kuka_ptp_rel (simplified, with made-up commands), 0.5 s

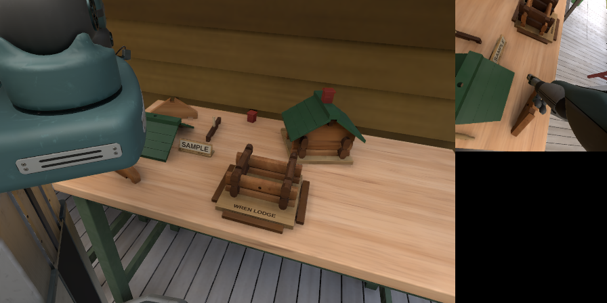R joints -85 39 134 7 151, 91 357 976, -24 55 -80, 32 -73 -60, 0, tips 65 96 80, 22 57 86, 5 58 90. Torso joints 834. Base. Camera 132 -428 1375, 30 76 -57, 93 -35 2

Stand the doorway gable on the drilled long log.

PTP_REL {A1 -11.96, A2 7.51, A3 -2.96, A4 -4.42, A5 2.06}
